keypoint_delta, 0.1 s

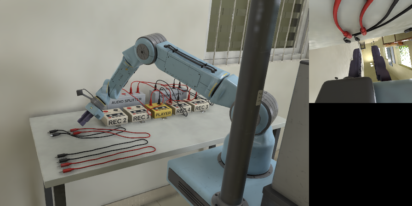R -297 465 1036, -63 64 -44, 57 -1 -82, 20. Base. Camera 519, 2 33 94, 100 -5 0

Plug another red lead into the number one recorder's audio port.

R490530493501500497502500498 B500500500
